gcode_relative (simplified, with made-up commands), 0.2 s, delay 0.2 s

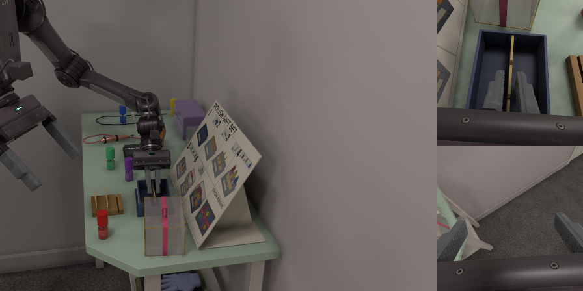R 407 -401 368, 67 -13 -73, -19 -98 0, 110. L 486 96 39, 19 -71 -68, -97 -26 0, 14. Base. Camera 701 -1079 741, -2 91 -42, 100 5 6

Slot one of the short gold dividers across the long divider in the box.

T2 G91 G1 X-0.1 Y-0.4 Z2.7
